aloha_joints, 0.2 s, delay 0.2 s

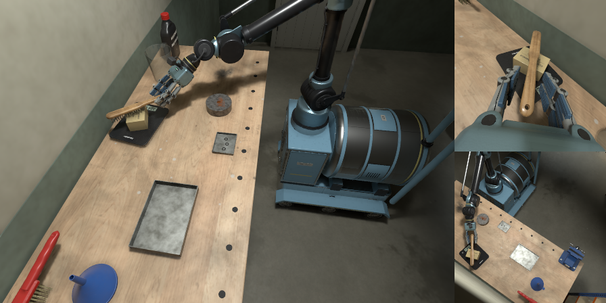R joints -21 5 115 -154 -36 -31, 932 327 103, 65 53 -54, 63 -78 0, 50. Camera 528 1043 735, 11 -60 -79, -99 -16 -2
[-0.365, 0.086, 2.005, -2.695, -0.635, -0.541, 0.42]

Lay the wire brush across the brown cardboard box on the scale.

[-0.365, 0.066, 1.949, -2.695, -0.636, -0.541, 0.75]
